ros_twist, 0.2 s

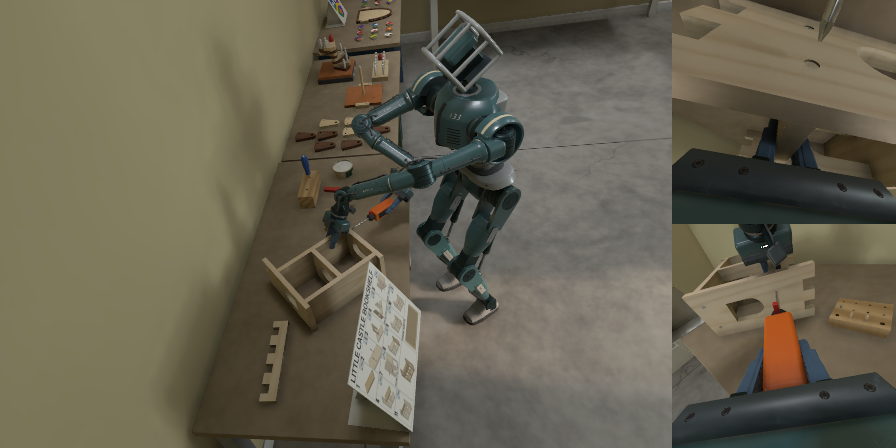R 426 10 106, 88 18 -43, 20 -98 0, 42. L 696 68 106, 49 10 -86, -20 98 0, 18. Base. Camera 987 1310 1386, -19 -71 -68, -90 41 -17

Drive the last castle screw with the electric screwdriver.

right_twist: {linear: {x: -0.027, y: -0.005, z: 0.004}, angular: {x: 0.01, y: 0.03, z: -0.02}}
right_gripper: {position: 0.032}
left_twist: {linear: {x: 0.000, y: 0.000, z: 0.000}, angular: {x: 0.00, y: 0.00, z: 0.00}}
left_gripper: {position: 0.000}
cmd_vel: {linear: {x: 0.000, y: 0.000}, angular: {z: 0.00}}
